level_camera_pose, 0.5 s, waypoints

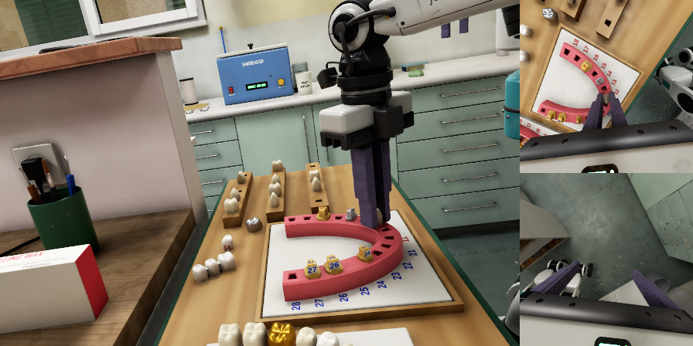R 609 61 1293, 0 100 0, 73 0 69, 128. L 125 257 511, 0 100 0, 84 0 54, 15. Base. Camera 322, -5 31 95, 99 16 0
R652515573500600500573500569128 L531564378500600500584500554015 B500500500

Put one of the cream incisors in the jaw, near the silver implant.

L531564378500600500584500554025
